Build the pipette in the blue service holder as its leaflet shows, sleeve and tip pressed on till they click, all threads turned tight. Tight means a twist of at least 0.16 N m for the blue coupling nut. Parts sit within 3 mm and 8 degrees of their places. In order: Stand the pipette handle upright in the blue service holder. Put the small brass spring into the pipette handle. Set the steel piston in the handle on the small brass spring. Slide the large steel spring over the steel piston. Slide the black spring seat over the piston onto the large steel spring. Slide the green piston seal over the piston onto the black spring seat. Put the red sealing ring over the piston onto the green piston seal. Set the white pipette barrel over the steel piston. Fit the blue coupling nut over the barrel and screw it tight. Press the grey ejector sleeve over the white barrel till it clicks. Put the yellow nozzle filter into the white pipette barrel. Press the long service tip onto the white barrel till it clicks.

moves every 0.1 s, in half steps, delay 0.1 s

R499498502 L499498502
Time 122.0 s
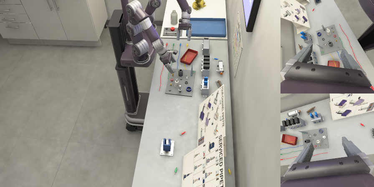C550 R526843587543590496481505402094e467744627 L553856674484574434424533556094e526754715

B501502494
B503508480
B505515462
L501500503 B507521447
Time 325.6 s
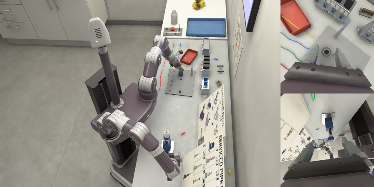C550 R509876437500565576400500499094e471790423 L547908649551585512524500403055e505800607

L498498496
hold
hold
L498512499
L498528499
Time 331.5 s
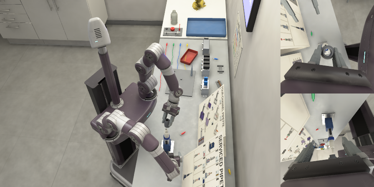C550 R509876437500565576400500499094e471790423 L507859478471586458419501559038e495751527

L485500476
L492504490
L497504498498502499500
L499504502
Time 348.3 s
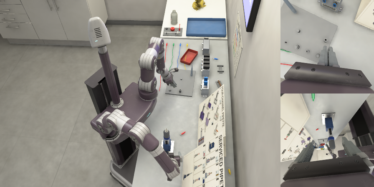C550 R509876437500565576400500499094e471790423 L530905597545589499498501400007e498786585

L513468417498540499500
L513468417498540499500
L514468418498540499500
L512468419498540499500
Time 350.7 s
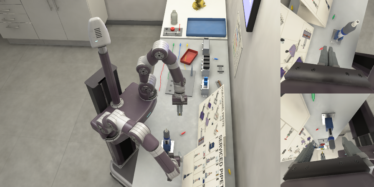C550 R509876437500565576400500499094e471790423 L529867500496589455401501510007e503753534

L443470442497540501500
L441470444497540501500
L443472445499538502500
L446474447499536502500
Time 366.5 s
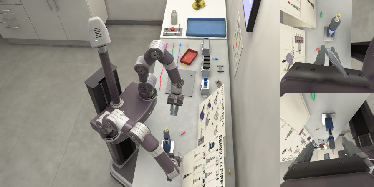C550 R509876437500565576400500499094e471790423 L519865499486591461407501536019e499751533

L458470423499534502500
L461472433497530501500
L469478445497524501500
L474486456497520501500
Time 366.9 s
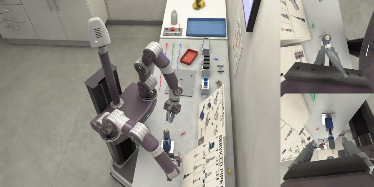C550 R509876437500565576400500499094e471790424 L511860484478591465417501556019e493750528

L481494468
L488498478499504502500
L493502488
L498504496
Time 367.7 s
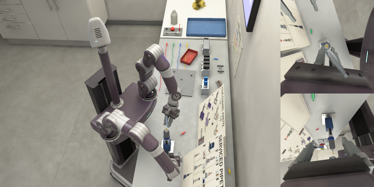C550 R509876437500565576400500499094e471790424 L508861477475591467421501562019e494751524

L499502502
L499502502
L499502502
hold
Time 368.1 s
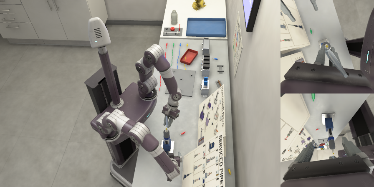C550 R509876437500565576400500499094e471790424 L508861477475591467421501562019e495751524

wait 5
L499500502
L499500504
hold
hold
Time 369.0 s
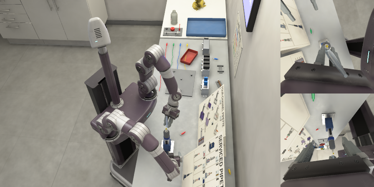C550 R509876437500565576400500499094e471790424 L508862478475591467421501562019e495751524

hold
L495500497
L494500494
L493500493
L493500493
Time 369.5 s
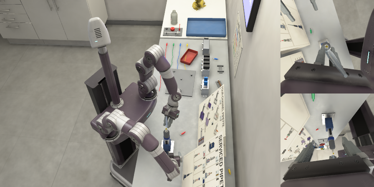C550 R509876437500565576400500499094e471790424 L508862477475591467421501562019e495751523

L493500493
L494500494
L495500497
hold
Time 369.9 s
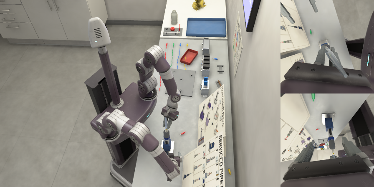C550 R509876437500565576400500499094e471790424 L507862475475591467421501562019e495752522

L497500501
L497502501502500501500
L499506502
L499508502
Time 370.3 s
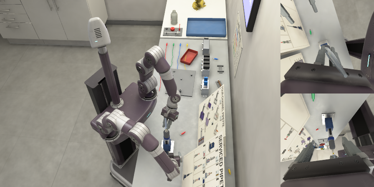C550 R509876437500565576400500499094e471790424 L506863475474591467421500562019e495752522

L499508502
L499510502
L499510502
L499508502
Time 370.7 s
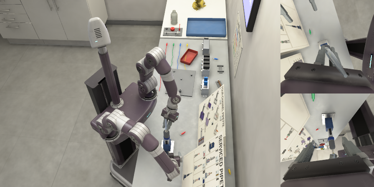C550 R509876437500565576400500499094e471790424 L506865475474591467421500562019e497753520

L499508502
L499510502
hold
hold
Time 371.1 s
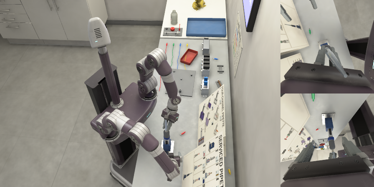C550 R509876437500565576400500499094e471790424 L506867475474591467421500562019e498754519

hold
L497504501
L497506501
L499510502
L499512502
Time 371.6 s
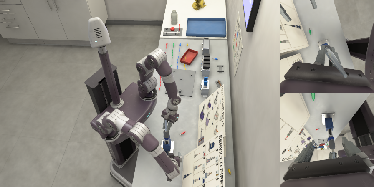C550 R509876437500565576400500499094e471790424 L506867475474591467421500562019e498754519

L499512502
L499510502
L499510502
L497514501501500498500
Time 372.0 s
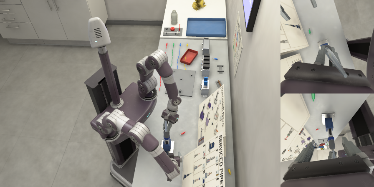C550 R509876437500565576400500499094e471790424 L506869475474591467421500562019e499755518

L497516501
L497518501
L497516501
L497516501
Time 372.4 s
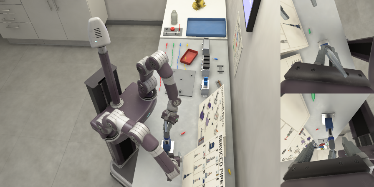C550 R509876437500565576400500499094e471790423 L506871475474591467421500562019e500756517

hold
hold
hold
L497508501
L498500503
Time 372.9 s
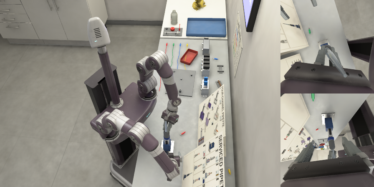C550 R508876437500565576400500499094e471790423 L506871475474591467421500562019e500756517

L499496502
L499492502
hold
L498494503
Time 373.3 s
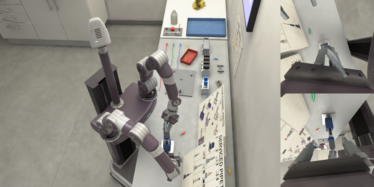C550 R509876437500565576400500499094e471790424 L506870475474591467421500562019e500756517

hold
hold
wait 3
L499500502
L499502502
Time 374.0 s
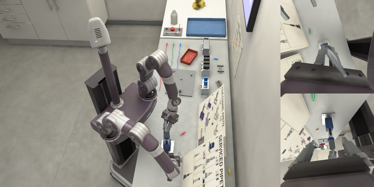C550 R509876437500565576400500499094e471790424 L506870475474591467421500562019e499755517

L499504502
hold
hold
hold
L498498503500500500510
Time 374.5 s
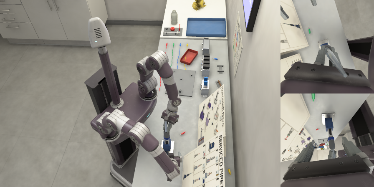C550 R509876437500565576400500499094e471790424 L506870475474591467421500562019e500756517

hold
hold
hold
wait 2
L516484523
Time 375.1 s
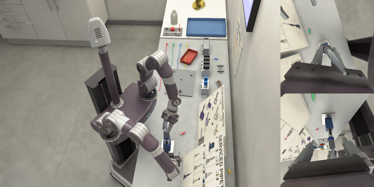C550 R509876437500565576400500499094e471790424 L506870475474591467421500562029e500756517

L534466547500500500540
L551460568500500500540
L558464578500500500539
L561468577
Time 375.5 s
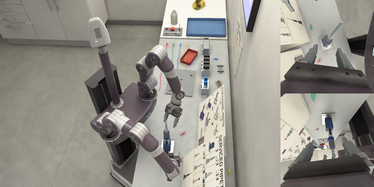C550 R509876437500565576400500499094e471790424 L514864485474591467421500562070e499753524

L558470571
L547476558
L532484546
L517492526
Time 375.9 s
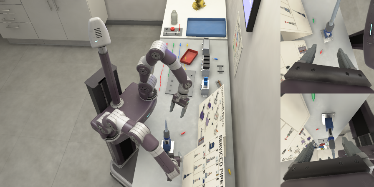C550 R509876437500565576400500500094e471790424 L525859498474591467421500561070e500751531

L505496511
hold
hold
hold
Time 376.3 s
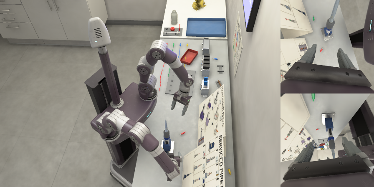C550 R509876437500565576400500499094e471790424 L527858501474591467421500562070e501751532

hold
hold
hold
hold
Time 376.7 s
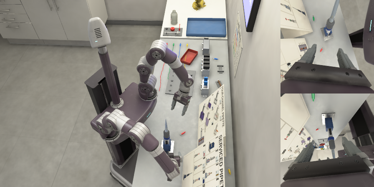C550 R509876437500565576400500499094e471790424 L527858501474591467421500562070e501751532

hold
hold
hold
hold
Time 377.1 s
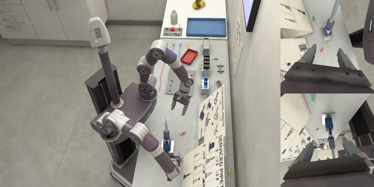C550 R509876437500565576400500499094e471790424 L527858501474591467421500562070e501751532

done
